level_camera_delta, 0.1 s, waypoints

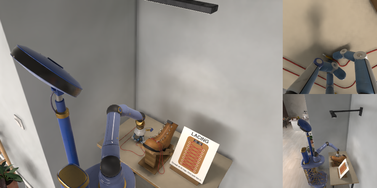R 19 1373 1301, 1 100 -1, -44 0 -90, 25, tips 0 27 99, 15 9 133, -15 9 133. Base. Camera 2174, 1 57 82, 100 -2 0

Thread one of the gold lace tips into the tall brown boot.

R497500500500500500501t500500499i500500500m500500500 B500500500
